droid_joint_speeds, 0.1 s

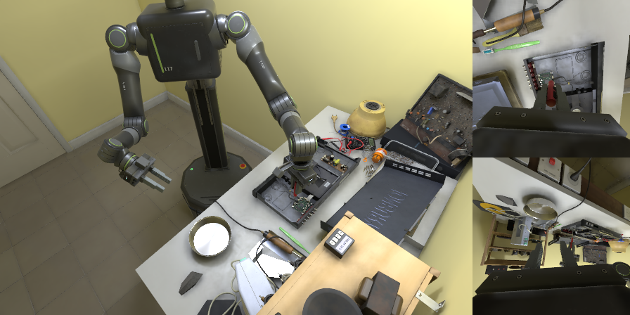R joints 26 4 91 54 -81 -65, 598 -50 191, 34 79 -51, -94 27 -19, 35. L joints 38 29 68 27 -107 116, 599 401 130, 0 0 -100, -89 -45 0, 16. Torso joints 743. Camera 1127 253 846, -70 -6 -72, 0 100 -9

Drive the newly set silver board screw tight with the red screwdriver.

[0.01, 0.00, -0.02, 0.00, 0.01, -0.01, 0.68, 0.05, -0.01, -0.12, -0.02, 0.05, -0.48, 1.00, 0.000]
